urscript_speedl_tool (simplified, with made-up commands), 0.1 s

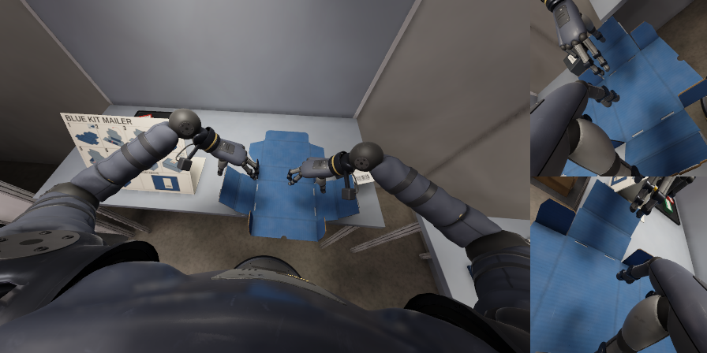R 143 539 289, 0 100 2, -94 0 34, 96, tips 15 -12 123, 24 102 126, 7 106 125, -10 40 66, -21 40 60. L -92 500 311, 0 100 0, -100 0 8, 96, tips 15 12 123, 23 -105 124, 6 -106 125, -10 -40 66, -21 -39 60. Base. Camera 669, 0 86 52, 100 0 0

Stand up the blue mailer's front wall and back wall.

right: speedl(in_tool([0.061, -0.057, 0.021, -0.06, -0.66, -0.15]), a=5)
right: rq_move(46)
right: set_thumb([0.000, 0.034, 0.003])
right: set_index([0.000, -0.025, 0.000])
right: set_middle([0.000, -0.028, 0.000])
right: set_ring([0.000, 0.000, 0.000])
right: set_little([0.000, 0.000, 0.000])
left: speedl(in_tool([-0.086, -0.028, 0.039, 0.04, 0.27, 0.00]), a=5)
left: rq_move(48)
left: set_thumb([0.000, -0.048, 0.002])
left: set_index([0.000, 0.028, -0.002])
left: set_middle([0.000, 0.028, 0.000])
left: set_ring([0.000, 0.000, 0.000])
left: set_little([0.000, 0.000, 0.000])
set_base([0.000, 0.000, 0.00])
